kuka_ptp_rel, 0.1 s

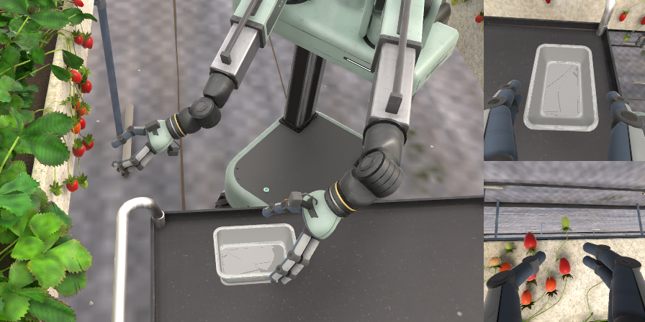R joints -13 68 121 -75 -47 7, 709 -188 753, 71 -55 -44, 61 79 -1, 57, tips 0 -38 146, 12 36 147, -12 36 147. L joints 23 93 234 37 -79 19, 762 315 915, 45 -46 -77, -71 -71 0, 126, tips 0 75 145, 12 -74 147, -12 -74 147. Torso joints 557. Camera 1291 592 1786, -55 -38 -74, -62 78 6

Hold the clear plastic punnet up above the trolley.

R: PTP_REL {A1 -0.25, A2 -2.54, A3 13.4, A4 -5.67, A5 -1.91, A6 5.58}
R: GRIP(44.6)
R: SET_thumb({thumb_x 0.0, thumb_y 7.2, thumb_z -2.2})
R: SET_index({index_x 0.0, index_y -4.7, index_z -1.2})
R: SET_middle({middle_x 0.0, middle_y -4.7, middle_z -1.2})
L: PTP_REL {A1 0.00, A2 -0.42, A3 -0.3, A4 0.06, A5 0.33, A6 -0.26}
